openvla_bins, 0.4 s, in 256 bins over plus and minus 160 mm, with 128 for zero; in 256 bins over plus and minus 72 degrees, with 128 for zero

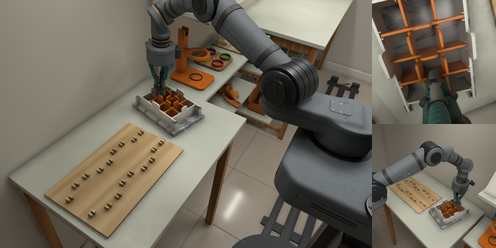R -98 -125 1124, -6 75 66, -24 63 -74, 8. Camera 1535, 7 -75 -66

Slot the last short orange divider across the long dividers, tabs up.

128 128 128 128 128 128 37
